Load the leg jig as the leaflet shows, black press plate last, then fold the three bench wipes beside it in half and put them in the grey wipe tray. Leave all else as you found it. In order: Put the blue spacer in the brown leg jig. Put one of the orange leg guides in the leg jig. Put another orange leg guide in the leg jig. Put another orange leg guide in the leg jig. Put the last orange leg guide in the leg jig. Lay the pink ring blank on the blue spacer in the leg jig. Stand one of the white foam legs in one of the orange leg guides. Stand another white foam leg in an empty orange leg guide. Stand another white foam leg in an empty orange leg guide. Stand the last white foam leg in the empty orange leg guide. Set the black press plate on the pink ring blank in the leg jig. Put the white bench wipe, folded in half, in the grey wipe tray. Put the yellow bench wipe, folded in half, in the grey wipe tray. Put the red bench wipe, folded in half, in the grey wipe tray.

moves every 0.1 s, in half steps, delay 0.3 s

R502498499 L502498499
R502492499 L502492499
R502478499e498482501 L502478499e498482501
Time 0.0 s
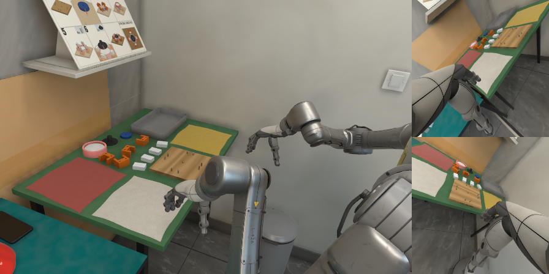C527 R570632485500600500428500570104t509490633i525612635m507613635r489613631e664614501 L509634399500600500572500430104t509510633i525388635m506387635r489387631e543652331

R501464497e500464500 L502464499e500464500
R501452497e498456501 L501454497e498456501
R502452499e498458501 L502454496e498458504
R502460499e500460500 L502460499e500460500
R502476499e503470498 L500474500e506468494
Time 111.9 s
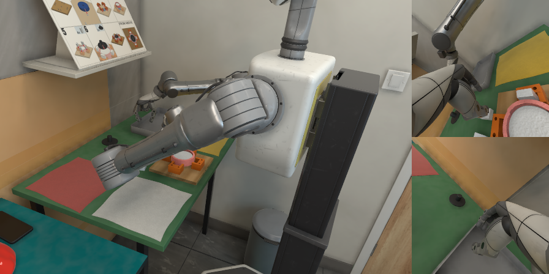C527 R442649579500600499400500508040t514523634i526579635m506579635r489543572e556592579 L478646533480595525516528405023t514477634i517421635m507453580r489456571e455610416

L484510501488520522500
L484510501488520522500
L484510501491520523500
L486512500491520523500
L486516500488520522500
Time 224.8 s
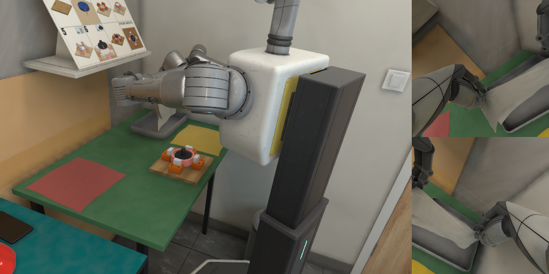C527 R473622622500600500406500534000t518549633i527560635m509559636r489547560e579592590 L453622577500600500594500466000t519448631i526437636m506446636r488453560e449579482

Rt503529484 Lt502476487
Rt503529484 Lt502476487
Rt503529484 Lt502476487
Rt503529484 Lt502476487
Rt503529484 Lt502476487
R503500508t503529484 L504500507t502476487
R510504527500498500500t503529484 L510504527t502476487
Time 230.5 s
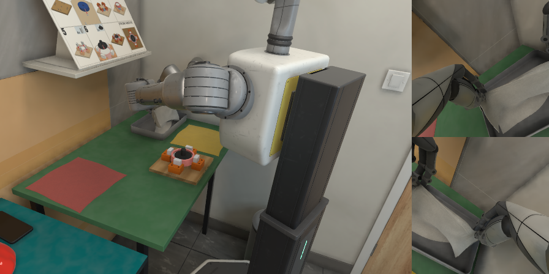C527 R471639630500600500406500534000t518549633i527561635m509559636r489547560e575597587 L449639585500600500594500467000t519448631i526437636m506446636r488453560e458584487

Rt503529484 Lt502476487
Rt503529484 Lt502476487
Rt503529484 L501498494t502476487
R504498495t503529484 L506500494t502476487
R507500496t503529484 L512502492t502476487
R511500495t503529484 L518502491t502476487
R513500494t503529484 L521504489t502476487
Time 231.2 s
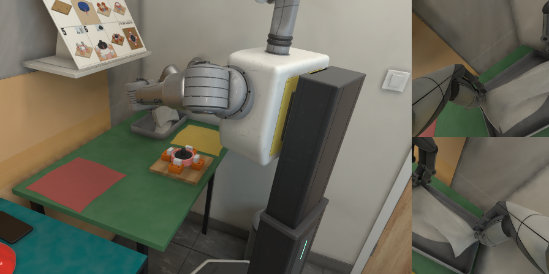C527 R471639630500600500406500534000t518549633i527561635m509559636r489547560e575597587 L449639585500600500594500467000t519448631i526437636m506446636r488453560e458584487

R514502493t503529484 L524506489t502476487
R514504493t503529484 L524510489t502476487
R513504494t503529484 L521514489t502476487e506506501
R511504495t503529484 L518516491t502476487
R507504496t503529484 L512512492t502476487
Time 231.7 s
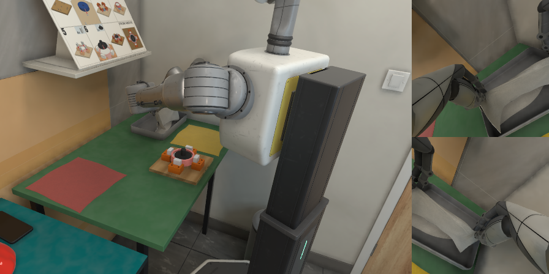C527 R474640629500600500406500534000t518549633i527560635m509559636r489547560e578598587 L454641583500600500594500467000t519448631i526437636m506446636r488453560e459587487

R504502495t503529484 L507508493t502476487
Rt503529484 L504504495t502476487
Rt503529484 Lt502476487
Rt503529484 Lt502476487
Rt503529484 Lt502476487
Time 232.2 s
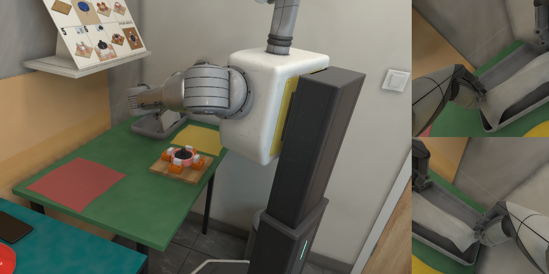C527 R476642629500600500406500534000t518549633i527560635m509559636r489547560e581599586 L458645582500600500594500467000t519448631i526437636m506446636r488453560e459589486

Rt503529484 Lt502476487
Rt503529484 Lt502476487
Rt503529484 Lt502476487
Rt503529484 Lt502476487
Rt503529484 Lt502476487
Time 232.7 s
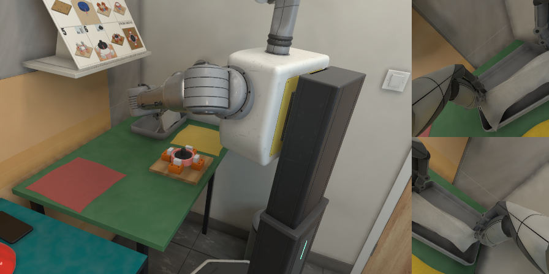C527 R476642629500600500406500534000t518549633i527560635m509559636r489547560e581599586 L458645582500600500594500467000t519448631i526437636m506446636r488453560e460589486

R494500499t503529484 L494500499t502476487
R487504502t503529484 L490504499t502476487
R479510504t503529484 L487508502t502476487
R476512506t503529484 L482512502t502476487
R474514508t503529484 L479514504t502476487
R474516508t503529484 L479516504t502476487
R474518508t503529484 L479516504t502476487
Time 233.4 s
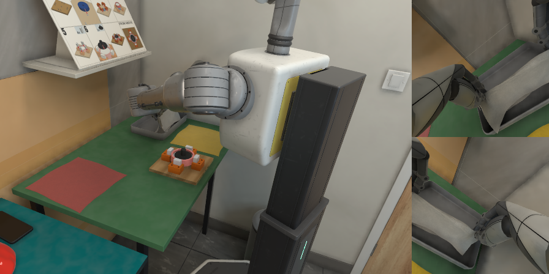C527 R473643630500600499406500534000t518549633i527560635m509559636r489547560e577599586 L456646583500600500594500467000t519448631i526437636m506446636r488453560e460589486

R473518506t503529484 L481518503t502476487
R474522505t503529484 L482518502t502476487
R476524504t503529484 L482520502t502476487
R479524504t503529484 L482520502t502476487
R480524506t503529484 L484522501t502476487
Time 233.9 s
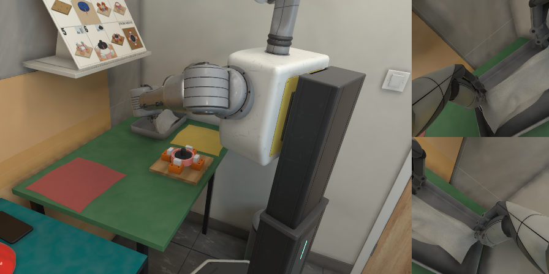C527 R466649633500600499406500534000t518549633i527560635m509559636r489547560e568599584 L450651585500600499594500467000t519448631i526437636m506446636r488453560e462590487

R482526505t503529484 L488522500t502476487
R487530502t503529484 L490522499t502476487
R488526500t503529484 L490520499t502476487e518498512
R493520500t503529484 L492516498t502476487e515494512
R493516497t503529484 L496510498t502476487e512494511
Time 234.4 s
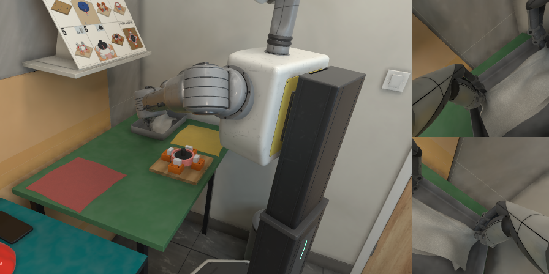C527 R460656635500600499406500534000t518549633i527560635m509559636r489547560e558599581 L446658586500600499594500467000t519448631i526437636m506446636r488453560e465591489

R496512498t503529484 L498508497t502476487e511496510
Rt503529484 Lt502476487
Rt503529484 L501498497t502476487
Rt503529484 Lt502476487
Rt503529484 Lt502476487
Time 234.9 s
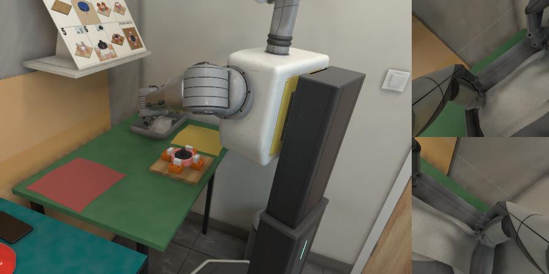C527 R457663636500600499406500534000t518549633i527560635m509559636r489547560e553599578 L444663587500600500594500467000t519448631i526437636m506446636r488453560e467591490

Rt503529484 Lt502476487
Rt503529484 Lt502476487
Rt503529484 Lt502476487
Rt503529484 Lt502476487
Rt503528485 Lt502477487i496518492m499518489
Rt501518491i496490496m497489494r500499502 Lt501486493i497512495m500510493r501501502
Rt499498499i498501499m497501498r500497507 Lt498506500i499502498m501495497r501503507
Rt497484501i499509500m498510499r500499507 Lt496520503i500494499m500484499r500502506
Rt497482502i500510501m499512500r500497508 Lt496523504i500493500m500484500r500503508
Rt497483502i500509501r500499505 Lt496524504m500486501r500501506
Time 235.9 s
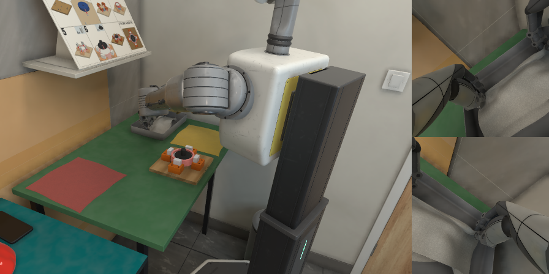C527 R457663636500600500406500534000t518548633i526561635m509559636r489546562e552599578 L444663587500600500594500467000t519448631i526436636m507445636r489454561e467591490

Rt499494501i500503501m500504501 Lt499508501m500496500
Lt500501500
Ri500499500m500499500 L499496496t500497500m500502500
R496494498m500499500 L493494497i500501500
R490492499 L487492502e510488512
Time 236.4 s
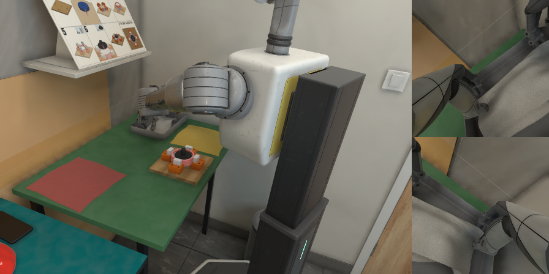C527 R457663636500600500406500534026t515530634i525571636m507571635r489543571e552599578 L444663587500600500594500467028t515472634i526429636m507428635r489457571e467591490

R487488502 L485490503e510482515
R488484500 L484484501e506480513
R492474498 L486474500e498474511
R494464499 L493466497e491470508
R505454497 L504456495e482470502
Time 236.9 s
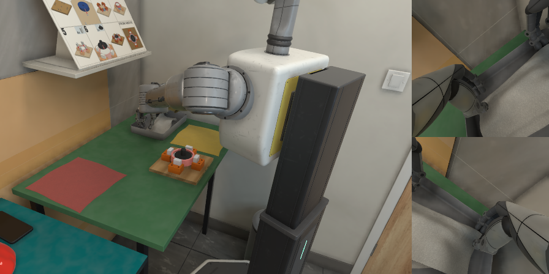C527 R454662637500600499406500534024t515530634i525570636m507571635r489544571e549598578 L441662588500600500594500466024t515470634i526430636m507429635r489457572e467588491

R513448491 L512448490e476472496
R520446490 L523442487e475472495
R518444491 L526444488
R513464491 L516464492
hold
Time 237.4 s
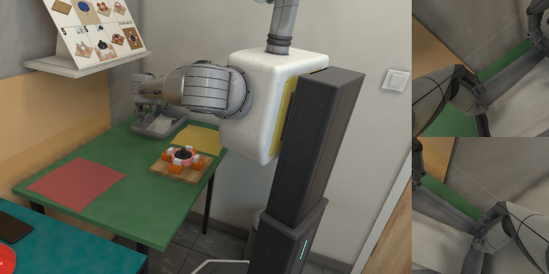C527 R455651636500600500406500534024t515530634i525570636m507571635r489544571e552595581 L441651588499600500594501467024t515470634i526430636m507429635r489457572e461580491

hold
hold
hold
L501496494
hold
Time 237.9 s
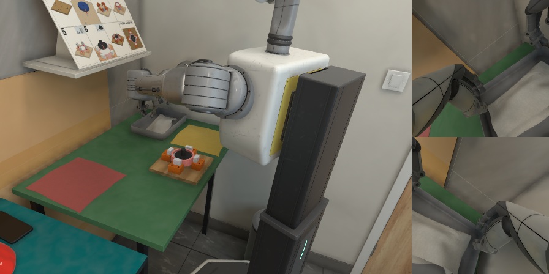C527 R457645636500600500406500534024t515530634i525570636m507571636r489544571e557594583 L444645587500600500594500467024t515470634i526430636m507429635r489457572e457576490

hold
R517498489t500499500i500501500m500501500 L515500490t500501500i500498500m500498500
R536498481t499496500i500505500m500505500 L532500484t499505500i500494500m500495500
R553500475t499492500i500508500m500508500 L548500475t499508500i500491500m500492500
R563500468500498500500t498490500i500510500m500510500 L560500471t498510500i500490500m500490500
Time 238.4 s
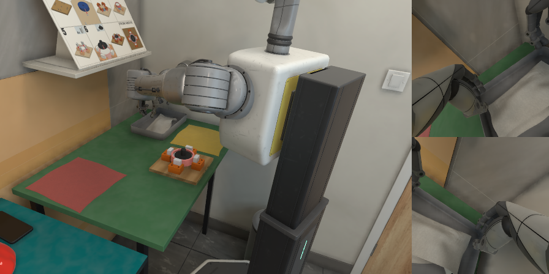C527 R457645635500600500406500534024t515530634i525570636m507571636r489544571e557594583 L444645587500600500594500467024t515470634i526430636m507429635r489457572e457576490

R570502464t498489500i500511500m500511500 L566502469t498511500i500489500m500489500e500506500
R574504464t498489500i500511500m500511500e583516506 L569504467500498500500t498510500i500490500m500490500
R577506464 L571504466
R577504464 L571504466
R576504462 L571504466
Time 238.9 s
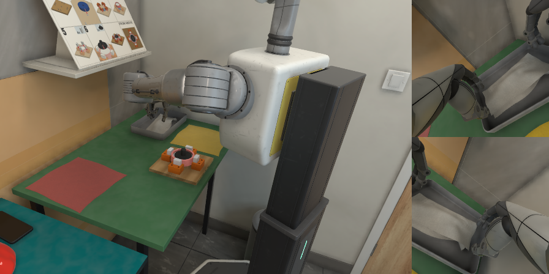C527 R473646628499600501406499533050t513518635i525584636m507584636r489544571e576601585 L459646580499600501594501467050t513482634i526416636m507416635r489457572e455578487

R576504462 L572504467e517514508
R577506464500498500500 L572508467e521512510
R572508465 L567508468
R545506478 L541504478
R515502490 L513502491
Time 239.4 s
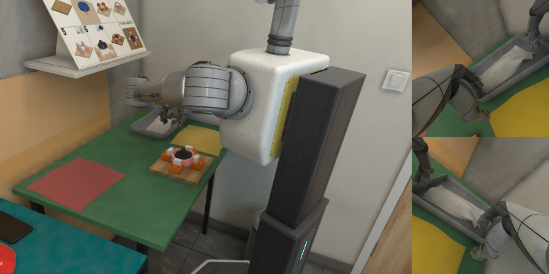C527 R494647619499600501406499533061t512512635i525589636m507589636r489544571e600604584 L478647572499600501595501467060t512487634i526411636m507411635r489457572e456582487

hold
hold
hold
hold
L503496498
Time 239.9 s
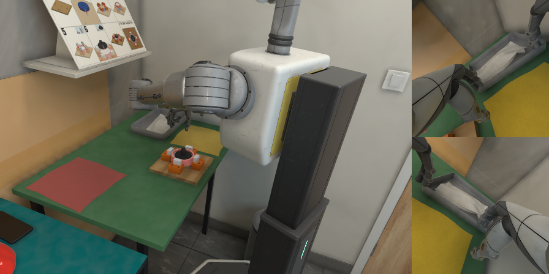C527 R502649615499600501405499532061t512512635i525589636m507589636r489544571e610604582 L485649569499600500595501467060t512487634i526411636m507411635r489457572e459585488

R502498499
R502498499 L501498497500498500500
hold
hold
R530510483 L528510484
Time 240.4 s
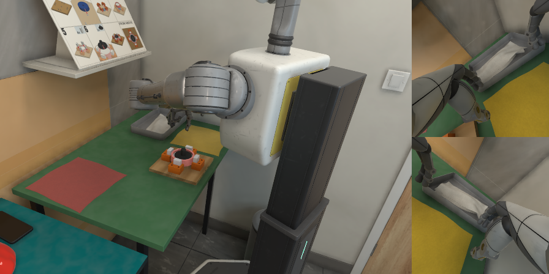C527 R502649616499600500405499532061t512512635i525589636m507589636r489544571e610604582 L486649569499600500595501468060t512487634i526411636m507411635r489457572e459585488

R558526472 L556526473
R566538469 L567538468e530530506
R560544471 L561542470
R551542476 L549542473e528522506
R540536481 L541536478e523500514
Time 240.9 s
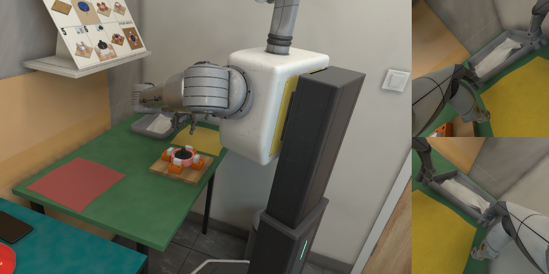C527 R508652613499600501405499532061t512512635i525589636m507589636r489544571e617605579 L491652566499600500595501468060t512487634i526411636m507411635r489457572e462588488

R531526485 L531526482e518496512
R523518487 L523518487
R512508492 L512508492
R504502495
L501498497
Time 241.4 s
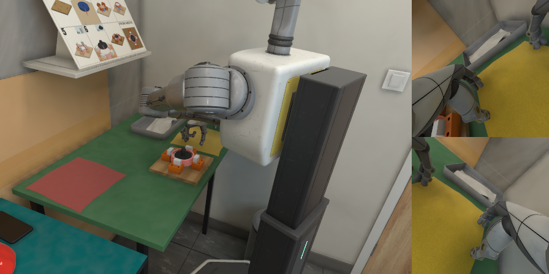C527 R521662607499600501405499532061t512512635i525589636m507589636r489544571e629607573 L505663560499600500595501468060t512487634i526411636m507411635r489457572e468592490

hold
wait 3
R499498498 L498498497
R496498498 L498500497
L499500498
hold
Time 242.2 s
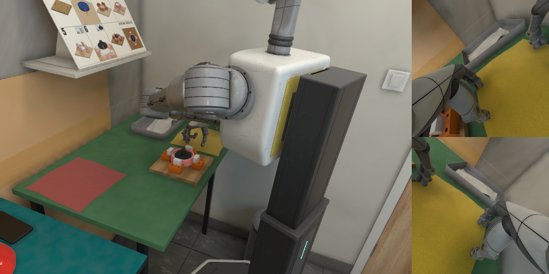C527 R522664607499600500405499532061t512512635i525589636m507589636r489544571e630608572 L506663559499600500595501468060t512487634i526411636m507411635r489457572e469593490

hold
hold
R501502497 L501502497
R501512497 L499512496
R501518497 L498518497
R501518497 L499518498
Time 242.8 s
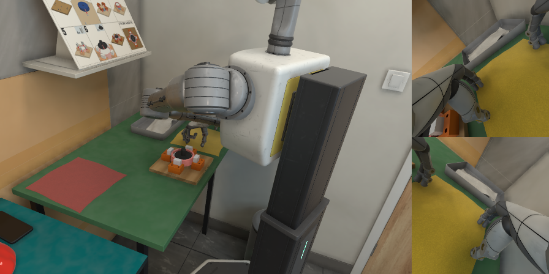C527 R522664607499600500405499532061t512512635i525589636m507589636r489544571e630608572 L506664559499600500595501468060t512487634i526411636m507411635r489457572e469593490

R501514497 L501512497
R501512497 L502508496
R501510497 L502506499
R501508497t500501499 Lt500501500
R501508497498500501500 L501504497
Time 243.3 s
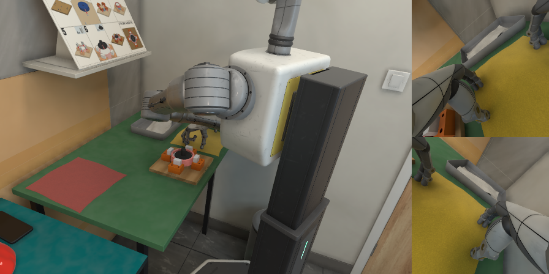C527 R522667607499600501405499532061t512512634i525589636m507589635r489544571e629609571 L506667559499600500595501468060t512487634i526411636m507411635r489457572e470594490

R501506497t500502499 Lt500501500
hold
Rt500503500 Lt500502500m500500501
L501502497
Rt501504501m500501501
hold
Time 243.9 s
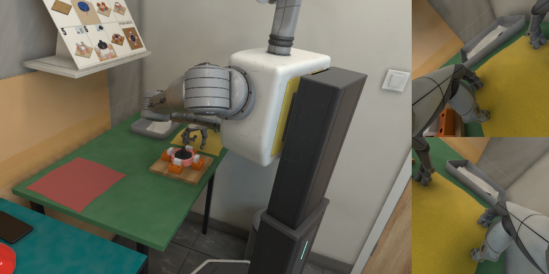C527 R522667607499600501405499532062t512511633i525589636m507589635r489544571e629609571 L506667559499600500595501468060t512487634i526411636m507411635r489457572e470595490

Ri501501499
hold
Rt501505500i500497500m500497500 Lt500497500i500503500m500504500
Ri500494500m500495500 Lt501495500i500505500m500505500
hold
Rt500501500i500495500m500495500 Li500505500m500505500
Ri500495500m500495500 Lt501496500i500505500m500501500
Rt500501500m499500500 Lt501496500i500506500
Rt500501500i500496500 Li500506500
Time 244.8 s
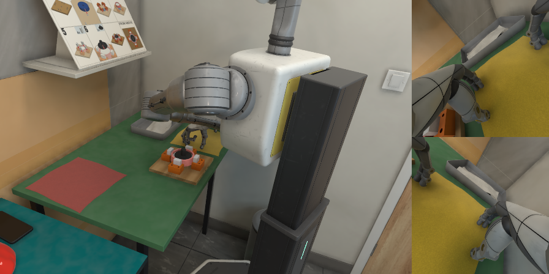C527 R522667607499600501405499532058t512511634i526584635m507588635r489544571e629609571 L506667559499600500595501468056t513485634i526415636m507412636r489457572e470595490

Ri500496500 Lt501496500i500506500
Ri500496500 Lt501496500i500507500
Ri500496500 Lt501496500i500503499
Ri500496500 L503504498t501496500
Ri500495500 Lt501496500
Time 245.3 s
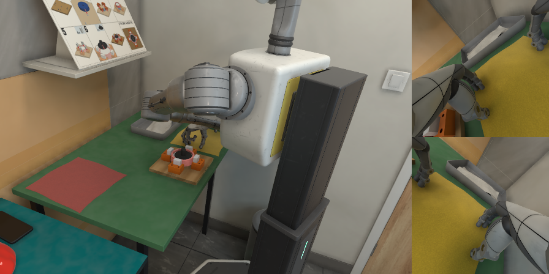C527 R522667607499600500405499532056t512511634i526578635m507588635r489544571e629609571 L506667559499600500595501468049t513481634i526420636m507412635r489457572e470594490

R503506498 Lt501496500
Rt500502500i499499500 Lt501496500i500499500m500501500
Rt501516499i499492498m500493499r500500499 Lt501495500m500501500
Rt502530495i498486496m500487497r500500497
Rt504539491i498481494m500482495 Lt501495500m500501500
Rt504538490i498485495m500485496r500500497 Lt501494500m500501500
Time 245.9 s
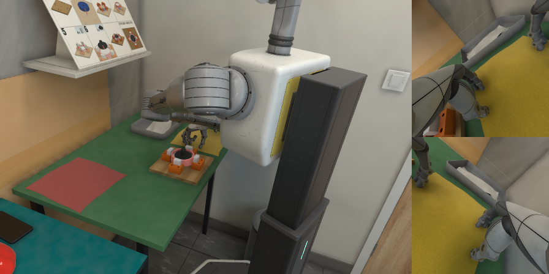C527 R522667607499600500405499532055t512510634i526577636m506587635r489544571e629609571 L506667559499600500595501468046t514478634i526422635m507411635r489457572e470595490

Rt501523493i499488498m500488498r500500497 Lm500501500
Rt496481507i502512505m501507505r500500503
Rm501507505 Lt501492498i499502500m500503499
Rm500503503 Lt502478494i499509498m500510498r500500497
Rt498489502m500498501 Lt504466489i498515497m499516497
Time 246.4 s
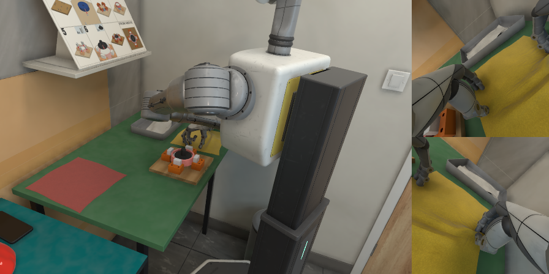C527 R522668607499600500405499532003t518544628i524559631m506568630r489544568e629610571 L506667559499600500595500468045t514477635i526421635m507410635r489457572e470594490

Rm500497501 Lt503467487i499515496m499516496r500500497
Rm500496501 Lt501480492i499513497m500513497r500500497
Lt499489496i499510497m500508498r500500497
Rm500495500 Lt499490497i499512497m500505500r500500497
Rt501510498i499495499m500495498r500500499 Lt500489495i498514496m500505499r500499497
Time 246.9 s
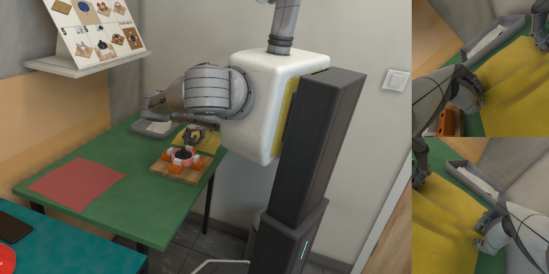C527 R521667607499600500405499532020t516532633i526568635m507569635r489544571e629609571 L506667559499600500595501468003t519448626i524433633m506425632r489457569e470595490

Rt502524493i498488496m499489495r500500497 Lt500488495i498515496m500506499r500499497
Rt504535487i497483494m499484492 Lt500487494i498516495m500507498r500499497
Rt503531487i498487495m499488494r500500497 Lt500486494i498517495r500499497
Rt501519491i499490497m500491496r500500497 Lt500485493i498518495m500507498
Rt501519491r500500497 Lt501484492i498518494m500508497r500499499
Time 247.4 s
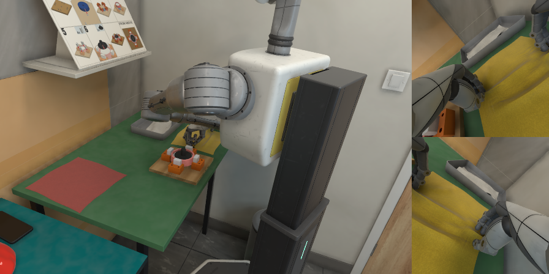C527 R522667607499600500405499532014t516534633i525565634m507563633r489544570e629609571 L506667559499600500595501468000t520445627i525433634m506432632r489456564e470595490

Rt501520491i499489497m500491497r500500497 Lt501484491i498519493r500498499
Rt502521490i498488496m499490496r500501497 Lt501483491i498520493m500507497
Rt502522490i498487496m499489496r500501497 Lt501484492
Rt502523489m499489495r500501497 Lt501484492
Rt502524489i498487495m500489495r500501498 Lt501485492i495519493m499507498
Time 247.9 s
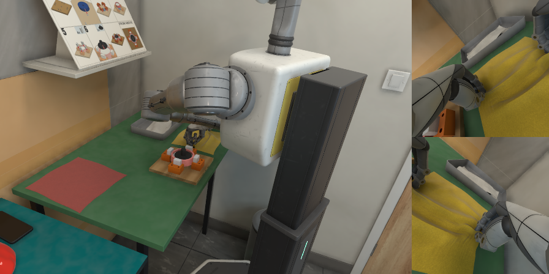C527 R522667607499600500405499532000t518546630i525560633m507558632r489544565e629609571 L506667559499600500595501468000t520444628i525434635m507435632r489454561e470595490

Rt502525489i498486495 Lt501485492
Rt502525488m500489494r500502499 Lt501485492
Rt503526488i497485494m498488494 Lt501484492i496521492m500504499
Rt503526488i497485494 Lt501485492
Rt503526488m498487494 Lt501485491
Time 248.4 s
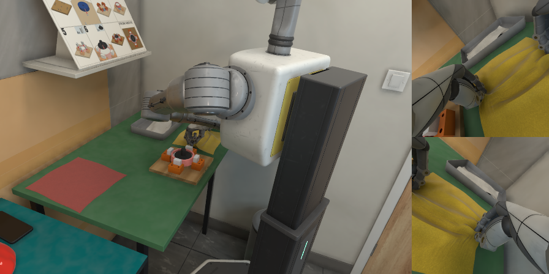C527 R522667607499600500405499532000t518545631i525559634m507556633r489545561e629609571 L506667559499600500595501468000t521441628i526435636m506440630r489453560e470594490

Rt503526487 Lt501485491i494521492m500502499
Rt503526487 Lt501485491m500502499
Rt503526487i496485494 Lt501485491
Rt503526487 Lt501484491i494522491
Rt503526487 L499498498500500500500t501484491
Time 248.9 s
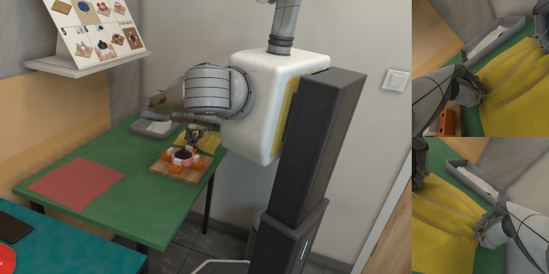C527 R522667607499600500405499532000t518546632i526558635m503552632r489547560e629609571 L506667559499600501595501468000t521439627i528436636m506444630r489453560e470595490

Rt503527487i497484493 L499494498t501484491
Rt503527486m503491495 L501492497499500498500t501484490i495523491
Rt503527486i496484493 L501486497t501484490m500502499
Rt503527486m502490494 L499482498t501484490
Rt503527486m501489494 L499486496t501483490
Rt503527486 Lt501483491m500501500
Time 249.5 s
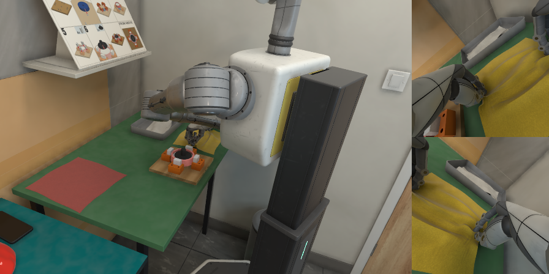C527 R522667607499600500405499532000t518547632i527558635m503552632r489547560e629609571 L506666559499600500595501468000t521439628i528436636m506445629r489453560e470594490

Rt503527486i495484493 Lt501483490m500501500
Rt503528486m497486492 Lt501483490
Rt503528486i495483493 L500500500t501483490m500502500
Rt503528486 Lt501483490
Rt503529486 Lt501483489i492522491m500502499
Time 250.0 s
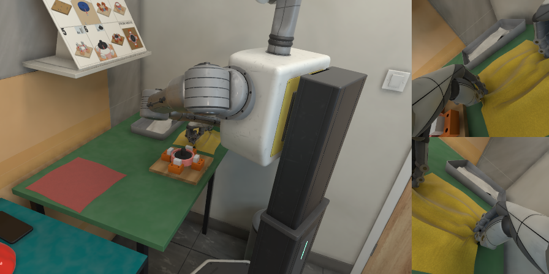C527 R522667607499600500405499532000t518546632i526558635m508555634r489547560e629609571 L506663559500600500595500468000t521439628i530437636m506446629r489453560e469593490

R501498497500500500500t503529485i498482492 Lt501482490
Rt503530485 Lt501483490i491521492
Rt503530485i498481492 Lt500486492i491515494
Rt503530485 Lt500485491m500501500
R501500497t503530485m497486492 Lt501485491i491516493
